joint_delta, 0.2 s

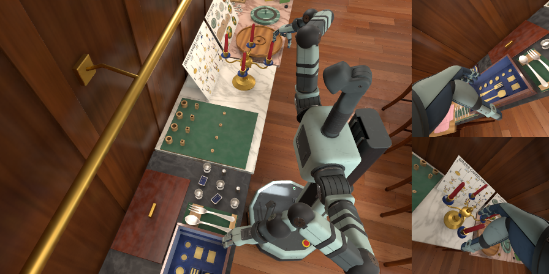R joints 166 12 -120 106 -73 -31 -18, 129 -577 404, 2 0 -100, 77 -63 1, 70, tips 13 -2 105, 20 81 106, 5 81 105, -9 34 56. L joints 170 70 47 114 83 -11 -50, 424 370 354, 0 0 -100, -100 -1 0, 81, tips 13 10 103, 18 -89 104, 3 -89 105, -11 -90 102. Torso joints 717. Base. Camera 524 618 1344, 0 -56 -83, -100 2 -2

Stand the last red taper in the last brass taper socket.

R502460484545502475479500t500500500i500500500m500500500r500500499 L500499501500500499501500 B500500500
